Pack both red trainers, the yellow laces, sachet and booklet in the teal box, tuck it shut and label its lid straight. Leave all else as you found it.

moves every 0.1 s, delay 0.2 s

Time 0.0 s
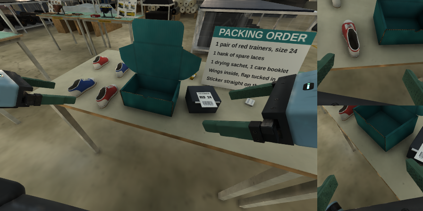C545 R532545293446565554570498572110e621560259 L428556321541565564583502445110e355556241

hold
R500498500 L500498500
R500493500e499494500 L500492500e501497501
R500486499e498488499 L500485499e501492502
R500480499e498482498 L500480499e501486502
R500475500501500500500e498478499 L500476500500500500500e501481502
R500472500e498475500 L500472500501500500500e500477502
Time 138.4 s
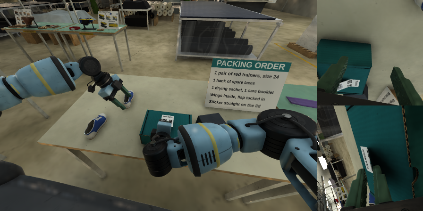C545 R508607328516550585491587451012e575563290 L462600357548588503519486597070e384550297

R499494498
R500499499
hold
hold
R502498509498500501495
R503498519495500501488e507491500
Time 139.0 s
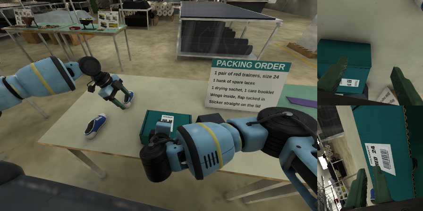C545 R508603325516550585491587451012e574562290 L462600357548588503519486597070e384550297

R505504526490501502500
R505512529485501503500
R505515529484500503500
R504513525486500503500
R503511517490500503500
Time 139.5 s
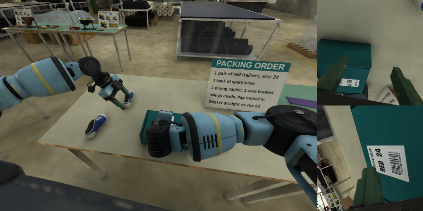C545 R509605336515562577488578439000e578560290 L462601357548588503519486597070e384551297

R502510510494500502500
R501511505
R500511502
R500507500
hold
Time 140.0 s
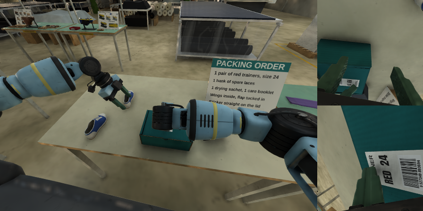C545 R511612344513574566485567427000e578562290 L462601357548588503519486597070e384551297

hold
R499497499
R499491496e501491502
R498490489
R498495483
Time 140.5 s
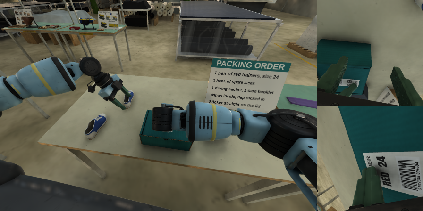C545 R510612344513574566485567427000e578562289 L462601357548588503519486597070e384551297

R497502485
R498506491
R499508496
R500509499
hold
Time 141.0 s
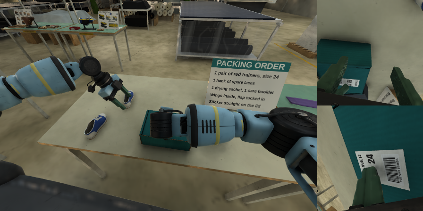C545 R510611338513574566485567427000e579561290 L462600357548588503519486597070e384550297

R500501499
R500496498
R499490495
R498491488
R497497482
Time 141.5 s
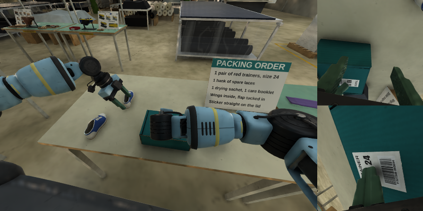C545 R509612337513574566485567427000e579562289 L462600357548588503519486597070e384550297

R498502485
R498506491
R499509496
R500509499
R500506500
